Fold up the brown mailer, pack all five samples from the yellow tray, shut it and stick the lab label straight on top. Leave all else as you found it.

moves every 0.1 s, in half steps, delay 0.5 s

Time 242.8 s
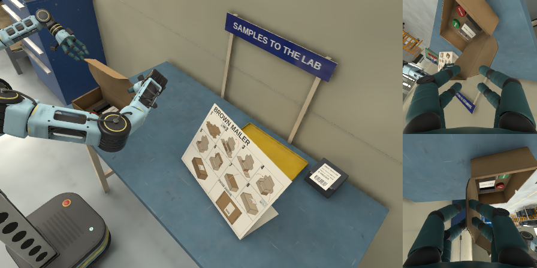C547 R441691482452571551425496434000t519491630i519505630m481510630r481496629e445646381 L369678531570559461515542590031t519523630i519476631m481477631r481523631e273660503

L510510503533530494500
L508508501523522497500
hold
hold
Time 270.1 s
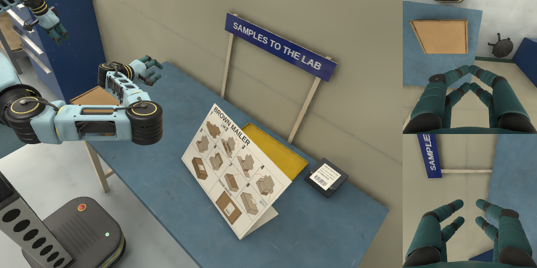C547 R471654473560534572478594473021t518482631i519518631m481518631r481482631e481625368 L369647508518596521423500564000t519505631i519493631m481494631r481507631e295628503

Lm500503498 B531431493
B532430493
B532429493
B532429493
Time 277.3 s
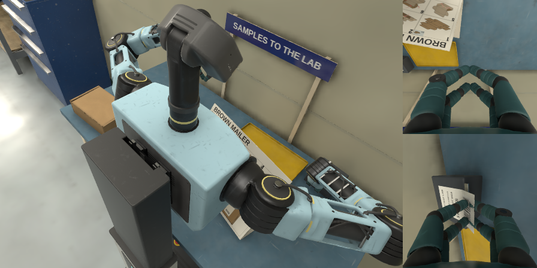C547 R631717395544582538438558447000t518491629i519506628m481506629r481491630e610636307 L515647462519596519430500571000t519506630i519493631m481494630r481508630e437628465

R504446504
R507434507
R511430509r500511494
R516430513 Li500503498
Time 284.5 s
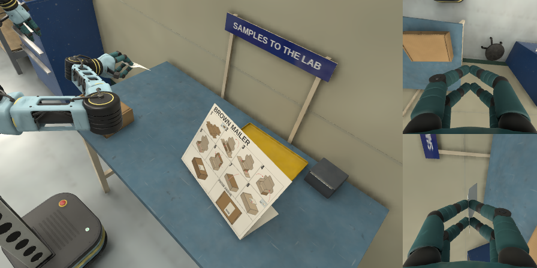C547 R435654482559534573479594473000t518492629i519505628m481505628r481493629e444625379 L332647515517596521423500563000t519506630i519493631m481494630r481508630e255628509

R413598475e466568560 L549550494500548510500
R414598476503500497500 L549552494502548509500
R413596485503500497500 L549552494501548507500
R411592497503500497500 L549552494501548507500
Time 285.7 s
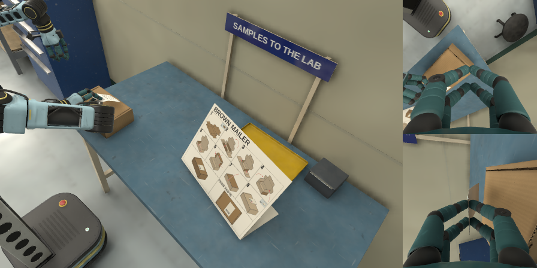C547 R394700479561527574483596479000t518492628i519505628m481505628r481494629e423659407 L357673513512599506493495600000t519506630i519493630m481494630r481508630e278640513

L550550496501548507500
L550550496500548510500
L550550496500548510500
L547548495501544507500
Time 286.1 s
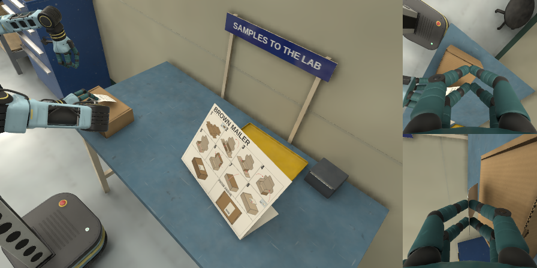C547 R391701481561528574483596478000t518492628i519505628m481505628r481494629e422659408 L365682513508600502522496598000t519506630i519493630m481494630r481508630e287643513

L533532494501532504500
L516516495
hold
hold
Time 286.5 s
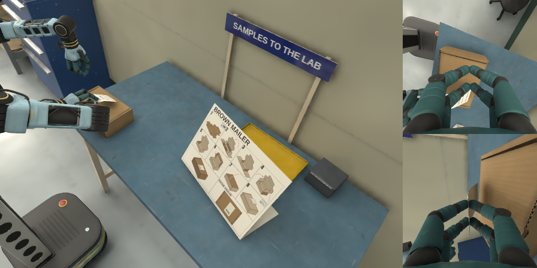C547 R391701481561528574483596478000t518492628i519505628m481505628r481494629e422659408 L374691512503600500548498588000t519506630i519493630m481494630r481508630e298645511

hold
R498512501 L534508475
R497524503500502500500 L571520451
R496532498494502505500 L597530430
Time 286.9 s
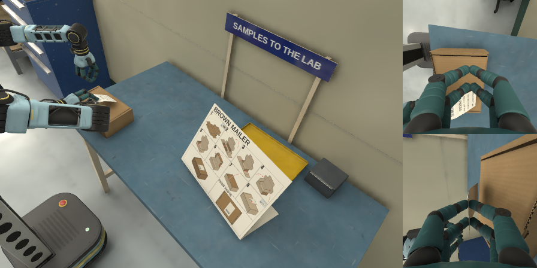C547 R391701481561528574483596478000t518492628i519505628m481505628r481494629e422659408 L379696512500600500563500578000t519506630i519493630m481494630r481508630e303645509

R495530494487500513500 L602536426
R497520493 L590554430502502499500
R496510495492500506500 L571572441
L543568461
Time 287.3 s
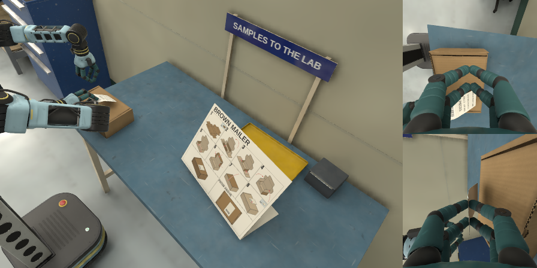C547 R391702481561528574483596478000t518492628i519505628m481505628r481494629e421660408 L382697510500600500563500578000t519506630i519493630m481494630r481508630e308646507

L518550481
R497498500 L503530495
L499524498
L497522497
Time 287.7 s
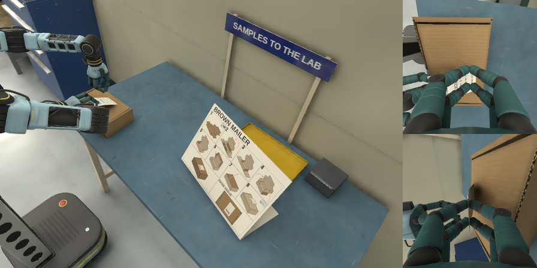C547 R391707481559535573478594473000t518492628i519505628m481505628r481494629e421661407 L398705498499600500563501577000t519506630i519493630m481494630r481508630e323648497

L497520497
L497516497
Lt500492497i500512495m500511495r500489495
Lt500487493i500521489m500519489r500481489
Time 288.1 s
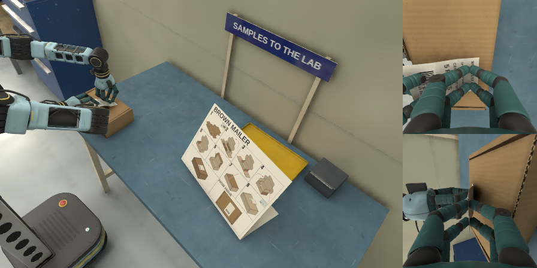C547 R391707481560536572478593472000t518492628i519505628m481505628r481494629e421661407 L402713495500600500564500577000t519506630i519493630m481494630r481508630e326651493

Lt500485492i500523487m500522487r500478488
L496514498
Rt500502500i500496499m500493497r500510495 Lm500521488
Rt500501500i500499500m500498499r500503499 Li500523488
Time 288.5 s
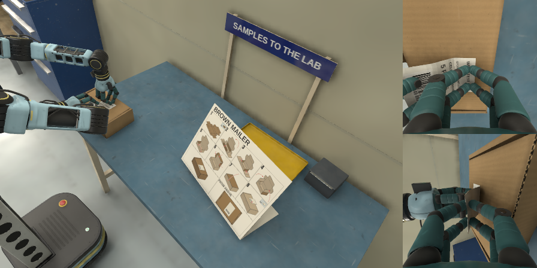C547 R390707481560536572478593472000t518492628i519506628m481506629r481494629e421661407 L402715495501600500564499577000t519505630i519492630m481494630r481507630e326651493

Rt500499500i500501500m500501500r500499500 Lt500485493
Rt500497500i500503500m500503500r500497500 Lm500522488
Li500523488
hold
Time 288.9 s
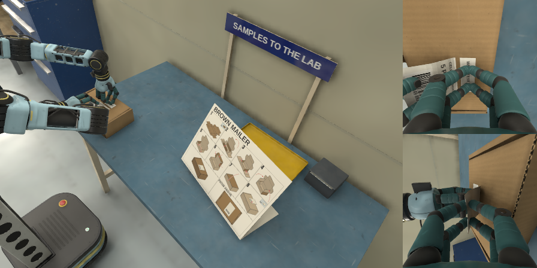C547 R391707481560536572478593472000t518492629i519506628m481506629r481494629e421661407 L402715495500600501564499577000t519504629i519494629m481496629r481506629e326651493

Rt500500499m500501500 Lr500478488
R500500500m500501500
R500500500501500502500t500501500
R500500500509504511500m500501500
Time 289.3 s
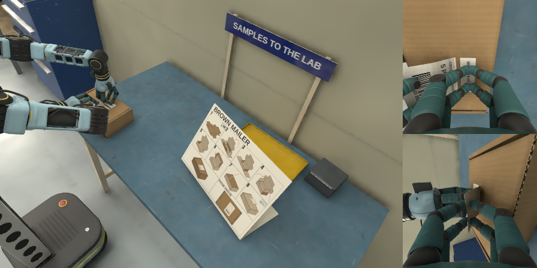C547 R390707480560536572478593472002t518490629i519508629m481508629r481492629e421661407 L402715495500600501564499577000t519504630i519494630m481496630r481506629e326651493

R500500500516510520500
R500498500521514527500
R500498500523514528500e500510490
R500498500516510520500
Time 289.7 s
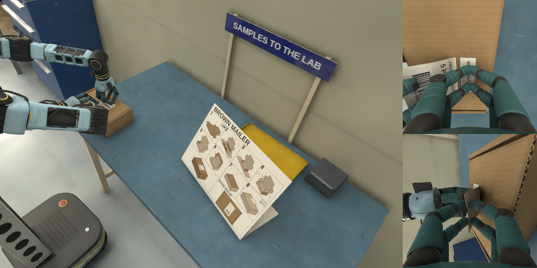C547 R390707480560535572478593472003t518489628i519509629m481509629r481490629e421661407 L402715495500600501564499577000t519504630i519494630m481496630r481506630e326651493

hold
R497500497
R494500492498500501500
R491500489m500498499
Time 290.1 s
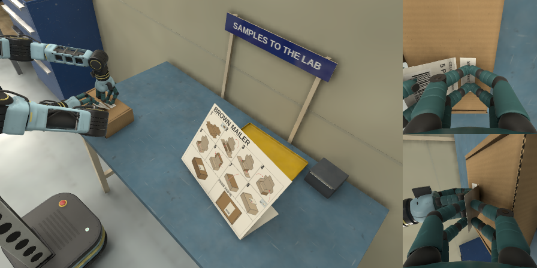C547 R390707480560536572466592482003t518490629i519509629m481510629r481490629e420663405 L402715495500600501564499577000t519504630i519494630m481496630r481506630e326651493

R490500490497500503500m500497499
R488500489m500495498
R487498487
R486498486498498501500m500493497
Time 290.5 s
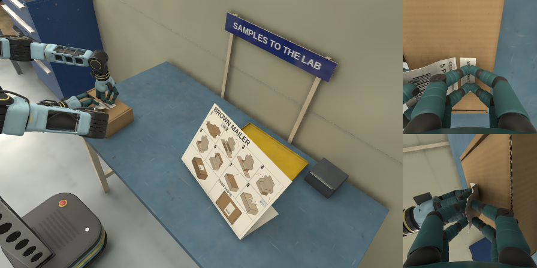C547 R390707480560536572459591489003t518490629i519509629m481511629r481490629e421663405 L402715495500600501564499577000t519504630i519494630m481496630r481506630e326651493

R485498484497498503500m500491496
Rm500489495
Rm500488494
R491496492m500487493
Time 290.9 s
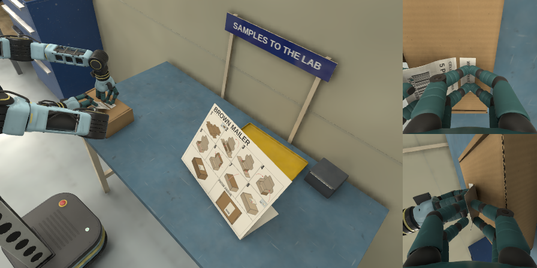C547 R389708479559538571458590487003t518490629i519509629m481514631r481490629e420664405 L402715495500600501564499577000t519504630i519494630m481496630r481506630e326651493

Rm500487493
Rm500486492
R493496495502498499500
R498496501500496490500m500487492
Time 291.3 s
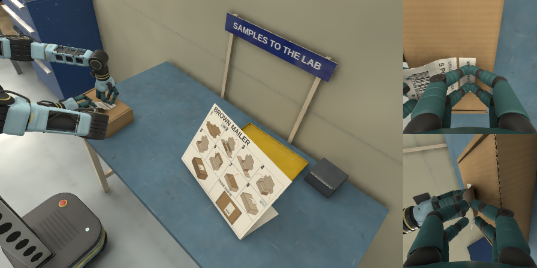C547 R388708477559539571458589486003t518490629i519509629m481515632r481490629e420664404 L402715495500600500564500577000t519504630i519494630m481496630r481506630e326651493

R503494507499494480500
R507492512499492473500m500488493
R511492514496490470500
R514492517496490470500m500492496
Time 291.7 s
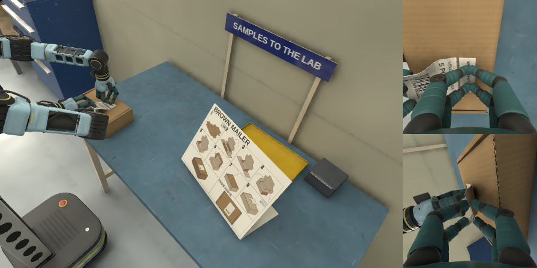C547 R388708477559539571458589486003t518490629i519509629m481512630r481490629e420664404 L402715495500600500564500577000t519504630i519494630m481496630r481506630e326651493

R515496516496490470500m500494497
R512498511489490473500m500497499
R505502503480490478500m500499500
R500502500473490483500m500501501r500502499
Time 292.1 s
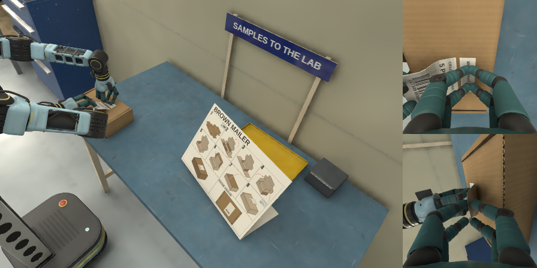C547 R389707479561533572468594484003t518490629i519509629m481506626r481490629e419663407 L402715495500600501564499577000t519504630i519494630m481496630r481506630e326651493

R499504498470492485500m500502502
R499504498470492485500m500503502
R497504497472492487500m500504502r500502499
R499502498480494491500m500504502r500502499
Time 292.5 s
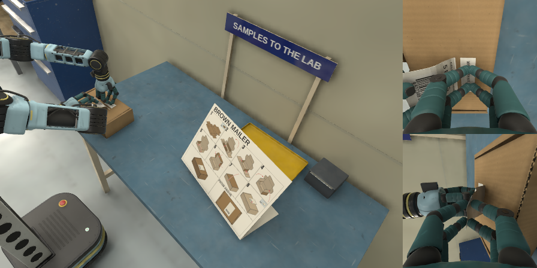C547 R391706481561525575486597479003t518490629i519509629m481502625r481489630e420661409 L402715495500600501564499577000t519504630i519494630m481496630r481506630e326651493

R499502498m500504502r500502499
R497500497m500504502r500501500
R493500495498500501500i500499499m500504502
R492500491497500503500m500502501
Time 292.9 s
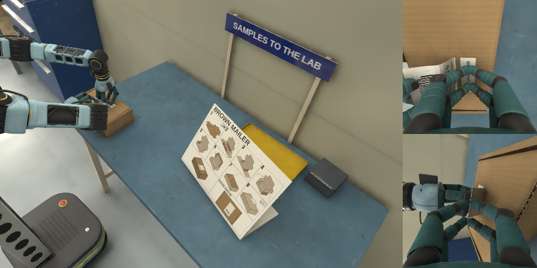C547 R390707481560532573496592462003t518490629i519509629m481504627r481489629e421659410 L402715495500600501564499577000t519504630i519494630m481496630r481506630e326651493

R491502489r500499500
R491502489497500503500
R490502488
R490502488e498498504
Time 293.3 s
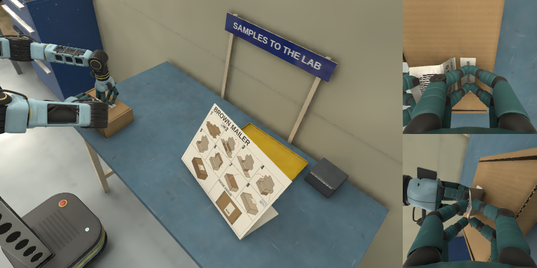C547 R390707480560536572500590456003t518490629i519510629m481508629r481490629e421658410 L402715495500600501564499577000t519504630i519494630m481496630r481506630e326651493

R490502488498500501500
R492500491
R495498494498500501500i500496498
R496498495
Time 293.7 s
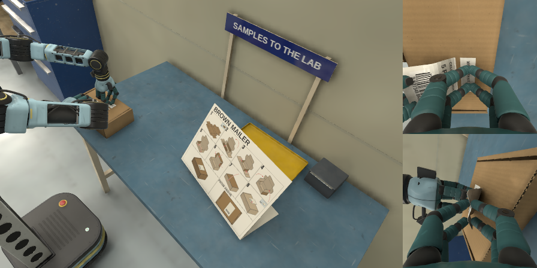C547 R389707478559538571498589454003t518490629i519509628m481509629r481490629e421658410 L402715495500600501564499577000t519504630i519494630m481496630r481506630e326651493

Ri500494497
Ri500493497
Rt500498500i500495497m500502500r500498500
R495498494i500495497
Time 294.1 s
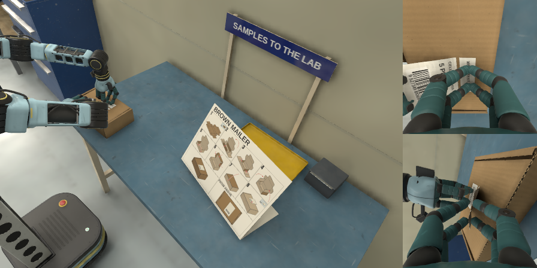C547 R387708477559539571498589454007t518490629i519513630m481509629r481490629e421658411 L402715495500600500564500577000t519504630i519494630m481496630r481506630e326651493

R492498491498500501500i500495497r500499500
R489500486
R489500486497500503500i500494496
R490498488
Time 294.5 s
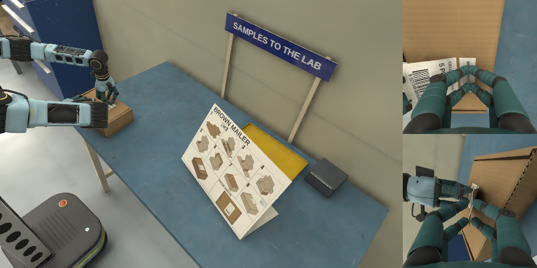C547 R387708476558539571498588453006t518490629i519512630m481509629r481489629e421658411 L402715495500600500564500577000t519504630i519494630m481496630r481506630e326651493

Ri500492495
Rt500499500i500497498m500502500r500498500
Rt500497501i500506503m500504501r500496501
Rt500496501i500509504m500505501r500495501
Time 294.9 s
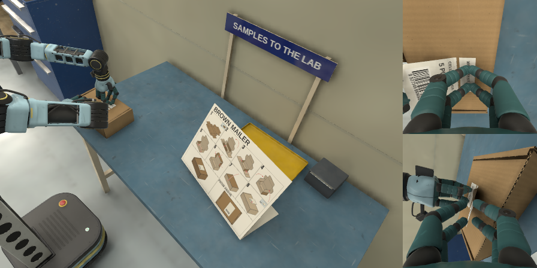C547 R386708476558540571497588453009t518488629i519513630m481511629r481488629e421659410 L402715495500600500564500577000t519504630i519494630m481496630r481506630e326651493

Rt500496502r500496502
Rt500497501i500505502m500503501
R498502501t500498501m500502501r500498501
R500502503m500502501
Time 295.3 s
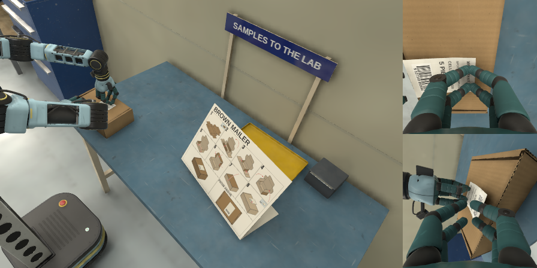C547 R385708474558541571496588452004t518487629i519508627m481512629r481487629e420659410 L402715495500600501564499577000t519504630i519494630m481496630r481506630e326651493

hold
Ri500501500
hold
hold
